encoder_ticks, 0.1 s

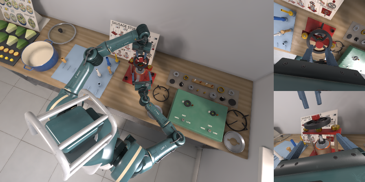R joints 60 29 -83 109 -16 -36 81, 532 63 216, 74 66 -10, 66 -75 0, 110. L joints 103 12 -82 47 -88 106 -121, 594 117 325, 0 0 -100, 39 -92 0, 41. Torso joints 445. Base. Camera 137 -178 1081, 29 20 -93, 61 -80 2
2734,2382,1104,3283,1865,1635,2971,110,3215,2180,1113,2580,1050,3252,672,41,445,0,0,2048

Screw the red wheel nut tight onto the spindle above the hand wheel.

2685,2374,1111,3256,1803,1658,2989,70,3219,2181,1114,2581,1052,3256,702,47,445,0,0,2048
